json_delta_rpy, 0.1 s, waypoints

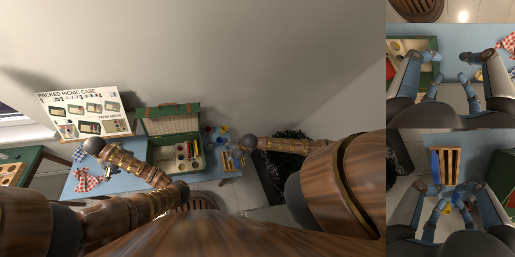R 412 -334 217, 18 0 -98, 74 66 13, 39, tips 0 -29 179, 29 0 179, 0 29 179, -29 0 179. L 389 375 298, 0 0 -100, -71 71 0, 65, tips 0 42 179, 42 0 179, 0 -42 179, -42 0 179. Base. Camera 104 -12 1083, 53 -7 -84, -13 -99 0

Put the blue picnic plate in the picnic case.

{"right": {"position": {"x": -26.3, "y": -47.0, "z": -30.0}, "rotation": {"roll": 3.1, "pitch": 0.2, "yaw": 3.3}, "thumb": {"thumb_x": 0.0, "thumb_y": 0.1, "thumb_z": -0.1}, "index": {"index_x": 0.3, "index_y": -0.2, "index_z": -0.1}, "ring": {"ring_x": -0.4, "ring_y": 0.4, "ring_z": 0.0}}, "left": {"position": {"x": 0.2, "y": 0.6, "z": -0.3}, "rotation": {"roll": 0.1, "pitch": 0.0, "yaw": 0.1}, "thumb": {"thumb_x": 0.0, "thumb_y": 0.2, "thumb_z": 0.0}, "index": {"index_x": 0.4, "index_y": 0.0, "index_z": 0.3}, "middle": {"middle_x": 0.0, "middle_y": -0.5, "middle_z": 0.3}, "ring": {"ring_x": -0.5, "ring_y": 0.0, "ring_z": 0.3}}, "base": {"forward": -0.3, "left": -0.5, "turn_left": 0.0}}
